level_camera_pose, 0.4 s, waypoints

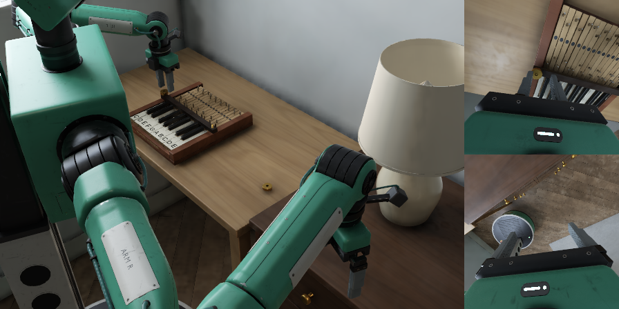R 140 765 666, 0 100 0, 33 0 -94, 110. L -266 946 1608, 0 100 0, 71 0 -70, 36. Base. Camera 1824, -3 61 79, 100 5 0
R535691416500600500533500406110 L433736652500600500571500430036 B500500500

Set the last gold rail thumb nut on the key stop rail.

L455737634500600500526500403036
